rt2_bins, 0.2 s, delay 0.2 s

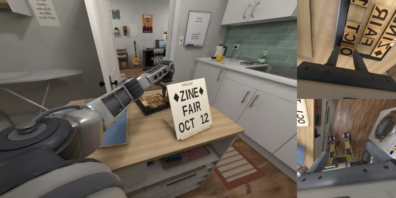R 300 -163 430, 0 0 -100, 0 -100 0, 110. L 605 393 68, 6 -3 -100, 30 96 -1, 39. Base. Head 45 32. Camera 103 63 414, 60 60 -52, 71 -71 0

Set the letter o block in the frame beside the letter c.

0 128 128 128 128 128 128 0 127 128 124 128 128 128 179 128 128 128 128 128
